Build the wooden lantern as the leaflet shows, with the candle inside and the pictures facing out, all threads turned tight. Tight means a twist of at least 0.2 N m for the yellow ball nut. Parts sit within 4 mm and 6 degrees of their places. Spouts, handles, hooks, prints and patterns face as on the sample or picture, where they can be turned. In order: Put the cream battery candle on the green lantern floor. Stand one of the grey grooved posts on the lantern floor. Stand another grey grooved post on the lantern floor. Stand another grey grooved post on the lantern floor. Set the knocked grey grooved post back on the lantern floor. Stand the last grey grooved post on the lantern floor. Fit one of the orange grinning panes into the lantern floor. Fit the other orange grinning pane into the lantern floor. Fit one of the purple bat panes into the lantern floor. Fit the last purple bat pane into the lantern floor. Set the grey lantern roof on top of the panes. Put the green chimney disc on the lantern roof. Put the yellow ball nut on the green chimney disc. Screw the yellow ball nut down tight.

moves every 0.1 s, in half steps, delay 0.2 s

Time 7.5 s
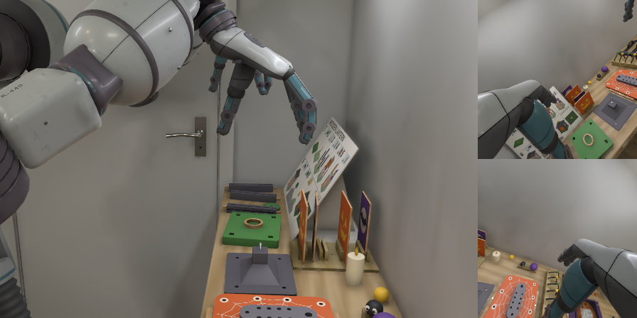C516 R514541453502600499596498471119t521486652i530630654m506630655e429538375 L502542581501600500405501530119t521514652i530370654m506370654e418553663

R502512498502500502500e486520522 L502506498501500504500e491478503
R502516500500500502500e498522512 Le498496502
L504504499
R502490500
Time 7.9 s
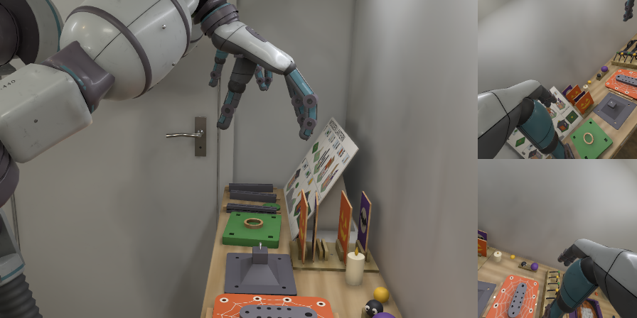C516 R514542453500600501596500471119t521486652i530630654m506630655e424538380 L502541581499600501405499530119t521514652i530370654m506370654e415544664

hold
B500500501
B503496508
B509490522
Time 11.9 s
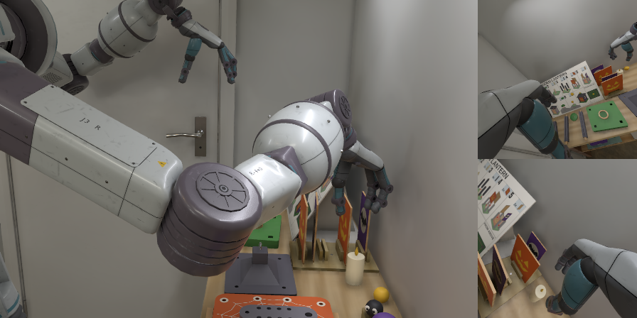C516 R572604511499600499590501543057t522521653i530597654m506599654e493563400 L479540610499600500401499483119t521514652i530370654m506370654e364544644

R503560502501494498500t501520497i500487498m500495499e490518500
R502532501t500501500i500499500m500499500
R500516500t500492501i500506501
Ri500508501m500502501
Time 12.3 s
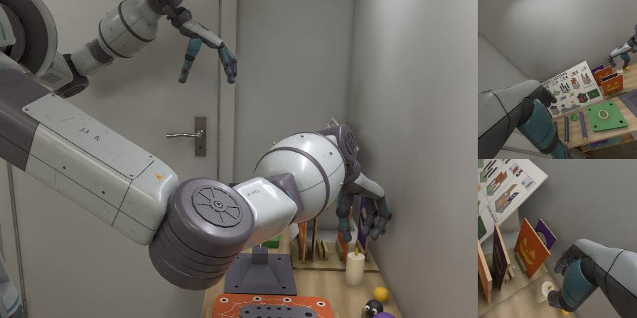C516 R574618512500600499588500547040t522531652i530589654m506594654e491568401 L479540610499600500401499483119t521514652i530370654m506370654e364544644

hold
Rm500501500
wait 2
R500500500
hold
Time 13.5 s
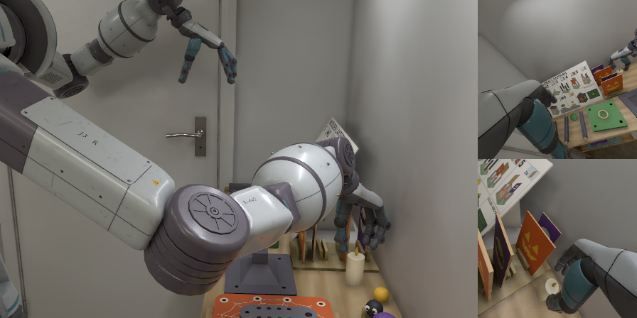C516 R573623512500600499588500547057t522520654i530596655m506597654e490570402 L479540610499600500401499483119t521514652i530370654m506370654e364544644

R499540502
R500524503
hold
hold
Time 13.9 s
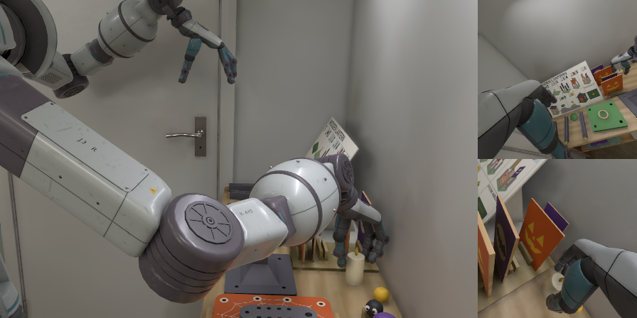C516 R573632512500600499588500547057t522520654i530596655m506597654e488573403 L479540610499600500401499483119t521514652i530370654m506370654e364544644

R498500499502500501500
hold
hold
Rt500503500i500498500m500498500 Lt500499500i500501500m500502500
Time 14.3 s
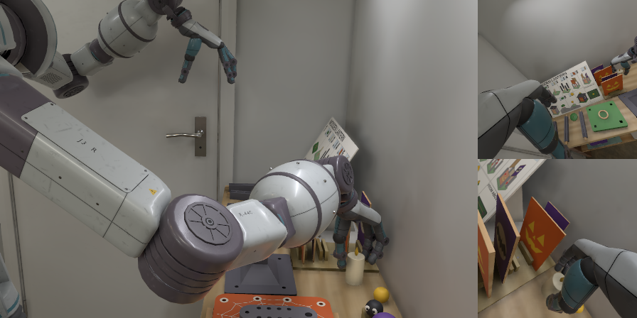C516 R573632512500600500588500547057t522520654i530596655m506597654e487574403 L479540610499600500401499483119t521514652i530370654m506370654e364544644

R500498500t500506500i500495500m500495500 Lt500495501i500505501m500505500
Ri500495500m500495500 Lt500492501i500508501m500508500
Rt500505500i500494500m500495500 Lt500490501i500509501m500510500
Rt500505500i500494500m500495500 Lt500490500i500510500m500511500
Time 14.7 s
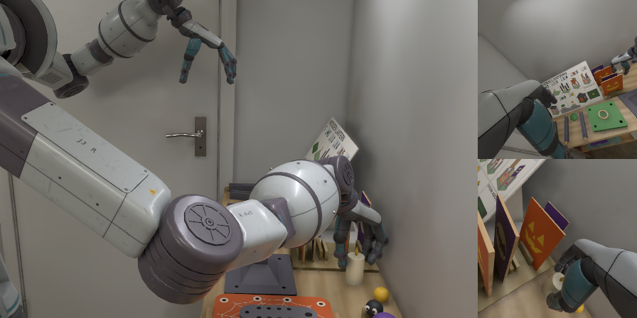C516 R573632512500600500588500547050t522523654i530593655m506593654e487574403 L479540610499600500401499483116t522510653i530374654m506373654e364544644

Ri500494500m500495500 Lt500490500i500510500m500511500
Rt499505500i500494500m500495500 Lt500490500i500510500m500511500
Rt499505500i500494500m500495500 Lt500489500i500510500m500511500
Rt500500499i500499500m500495500 Lt500489500i500510500m500511500
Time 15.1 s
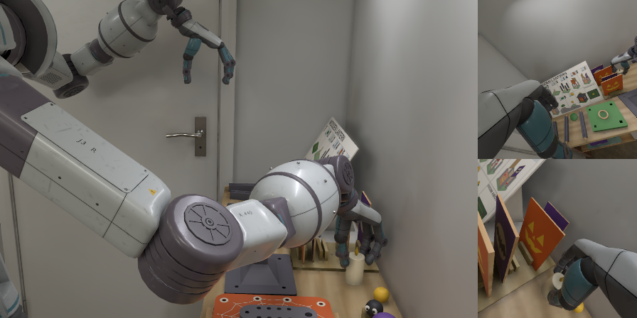C516 R573632512500600500588500547038t522529654i530586655m506587654e487574403 L479540610499600500401499483089t522497653i530388655m506387654e364544644

Rm500495500 Lt500489500i500510500m500510500
R500500500t501507499i500495499m500499500 Lt500490500i500510500m500510500
R500496500t501515498i500491498m500499499 Lt500491500i500511500m500511500
R500478500t501517497i500490498m500498499e508486493 Lt500491500i500505500m500505500
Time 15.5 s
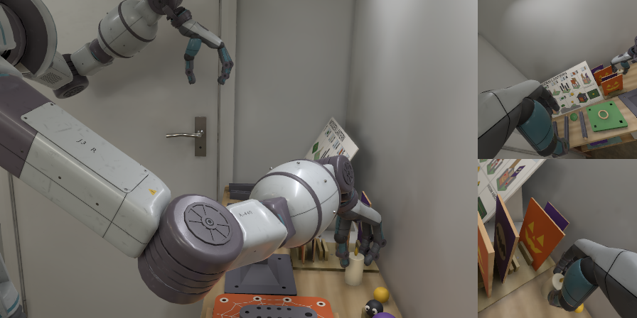C516 R573632512500600500588500547035t522528653i530585655m506582655e487574403 L479540610499600500401499483062t522484653i530401655m506401655e364544644

R502454497500504500500 Lt500498500i500505500m500505500
R504424488500510500500i500489497m500496498 Lt500498500
R502406484500516500500 Lm500501500
R494396491500518500500t501515497m500495498 Lt500493499i500506499m500502499
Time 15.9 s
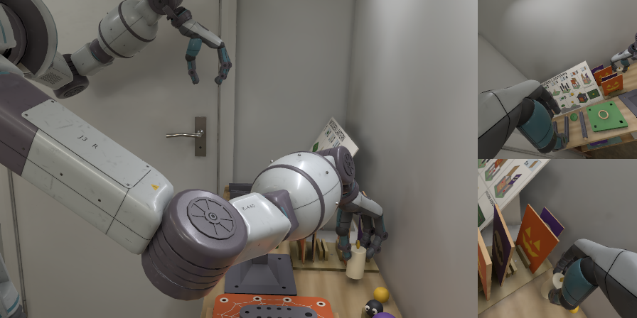C516 R574625512500600500589500545032t521531653i530583655m506584655e489571402 L479540610499600500401499483046t522476653i530409655m506410654e364545644

R484394508500518500500t501517496i499490497m501494498e521464506 Lt500498500i500501500m500501500
R470402530499518502500t501519496i499490498m501493498e523466522 Li500499500
R458412549499520502500i499491498e523474542 L503504502m500499500
R447430568499520502500e521484558 L522520504
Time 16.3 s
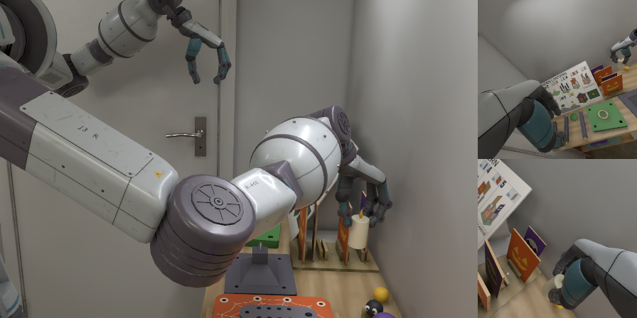C516 R572603511500600501594499533031t521532653i530580654m506585655e492565400 L479540610499600500401499483039t522472653i530413655m506412654e364544644

R442440577497518500500m500492497 L545532506
R440456580497516500500 L568540516500492500500e530480507
R441468578500516500500 L581540526500484500500e548496503
R438480583500518500500 L588542533500476497500e569524492
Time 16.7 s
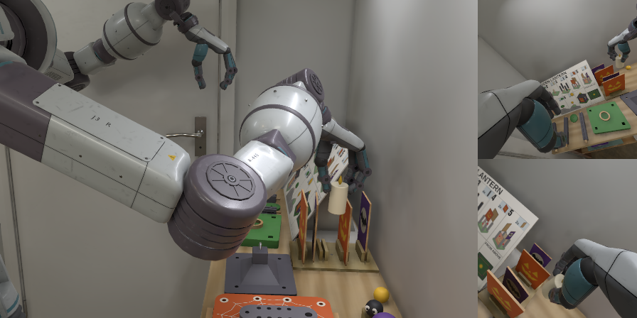C516 R559588527500600500598500519030t521532654i530581654m505585655e497561415 L487546611498600500402498481042t522473653i530411655m506411654e367541645

R434490585499518502500 L591542538500468497500
R431500588499512502500 L589544544501464498500
R431508588500506500500e489506584 L586546549501462498500
R431520586e487508578 L578556549501460498500
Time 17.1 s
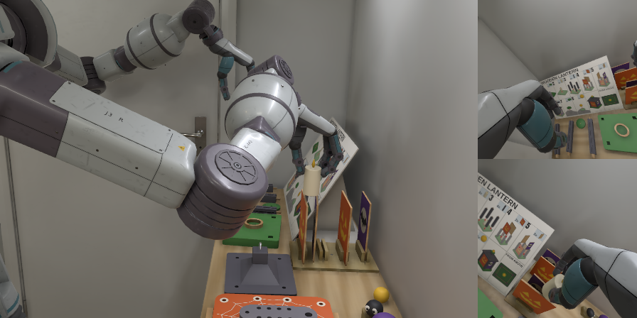C516 R547585542500600501600500507030t521532654i530581654m505585655e497562428 L504554618498600499407498464042t522473653i530411655m506411654e379546644

R433530582e482512574 L570566547502460497500
R434544578e476522569 L558580543504462498500
R436548575500500500500e474524565 L545590536504462498500
R438560569t500516496i499492498e476516555 L529600524503462500500
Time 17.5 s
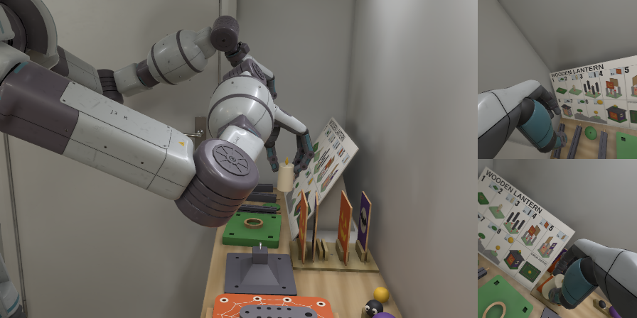C516 R533590560500600500600500506030t521532654i530581654m505585655e494564445 L520566628499600499421498439042t522473653i530411655m506411654e394555638

R443572562t500512497i499494498m501493498e493490542 L515608514501462498500
R452580551t500514496i500493498e507466530 L504608505501462498500
R461588538t500516496i500492498m501492497e514460525 L494610498503462500500
R476582522t501518495i500491497e511470516 L489612492503472500500
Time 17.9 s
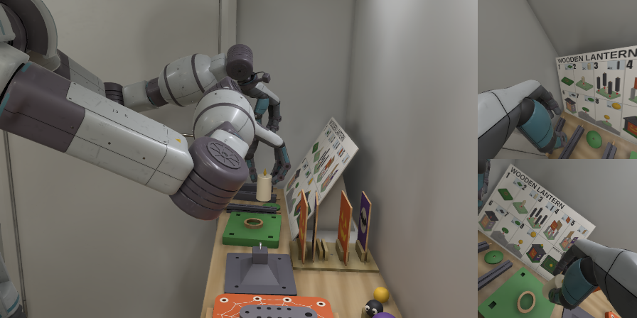C516 R520604574500600500600500506031t521532653i530581654m505585655e490566457 L525587633499600499440498420042t522473653i530411655m506411654e400564632

R490566510i499491498m501491497e504490508 L488610489
R498538503 L489588492
R497518500t501516496i499492498m501492497 L492566491500498500500
Rt500514497i499493498 L495538494
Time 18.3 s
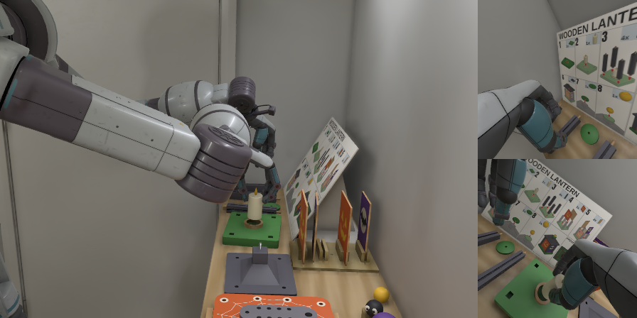C516 R516620579500600500600500506030t521532653i530580654m506585654e491560461 L523610631500600499453499412042t522473653i530411655m506411654e398574627

Rt500512498i499495499m501493498 L497518498
R501502498t500512497 L497508500
Rt501513497
L500500500
